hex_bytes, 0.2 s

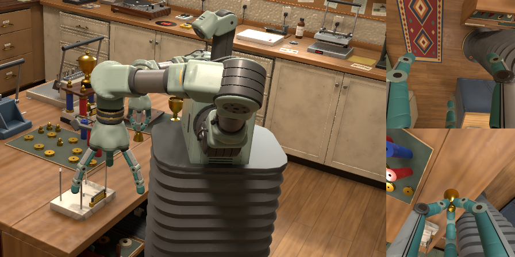R -141 853 1836, 0 100 0, 90 0 -44, 8, tips 0 -10 146, 12 6 146, -11 7 146. L -139 603 1010, 0 100 0, -12 0 99, 142, tips 0 82 147, 71 -41 147, -71 -41 147. Base. Camera 1019, 4 41 91, 100 -9 0

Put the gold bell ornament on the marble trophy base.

55C7D87707FD7F57FCFFF800800800800800800800800800800800800800800800000800800800800800800800800800800800800
